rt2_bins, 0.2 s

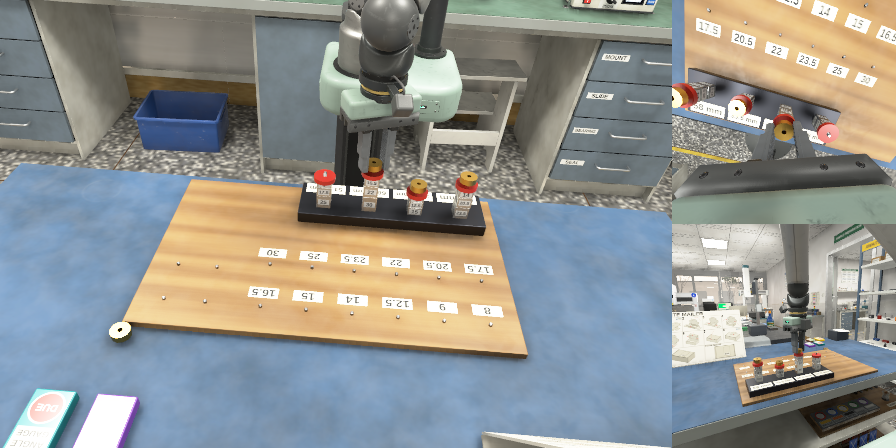R 500 13 129, 0 0 -100, 36 -93 0, 25. Base. Camera 1186 -27 579, -76 -2 -65, -6 100 5

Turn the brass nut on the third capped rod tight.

0 128 128 128 129 128 138 173 128 128 128
